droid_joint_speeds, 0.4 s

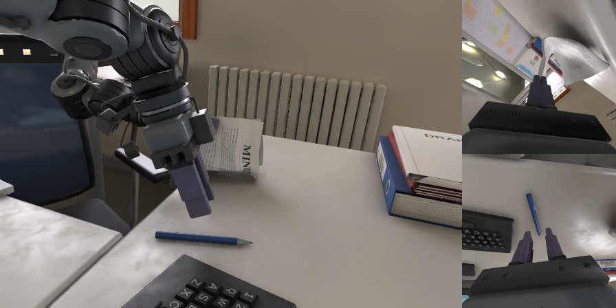R joints 20 26 -43 84 -38 -57 73, 502 -156 62, 35 5 -93, -13 99 0, 28. L joints 9 11 -78 63 69 -6 69, 464 65 98, 99 -3 -11, -4 85 -53, 2. Torso joints 530. Base. Camera 599 -557 291, -14 92 -36, 98 18 7

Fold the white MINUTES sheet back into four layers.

[0.00, 0.00, 0.00, 0.00, 0.00, 0.00, 0.00, 0.70, -0.01, 0.00, 0.03, 0.01, -0.02, -0.01, 0.06, 1.00, 0.000, 0.000, 0.000, 0.000]
